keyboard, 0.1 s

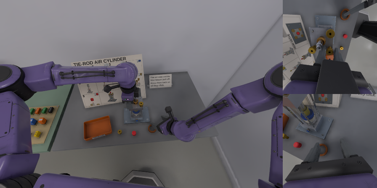R 97 630 300, -39 73 56, 82 0 57, 65. L -57 507 338, 0 100 0, -5 0 -100, 30. Base. Head 6 51. Camera 685, 0 78 62, 100 0 0

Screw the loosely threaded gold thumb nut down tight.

L> r1 w1 q13
